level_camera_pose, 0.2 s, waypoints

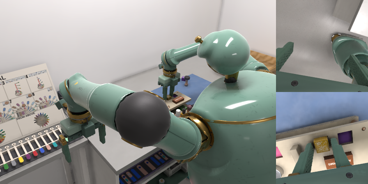R 157 652 1048, 1 100 0, 79 0 62, 36. L -161 528 541, 0 100 0, 75 0 66, 110. Base. Camera 745, 0 52 86, 100 0 0
R539663512501600500579500562036 L460632385500600500575500566110 B500500500

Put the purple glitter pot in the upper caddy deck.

R541658516500600500579500561036
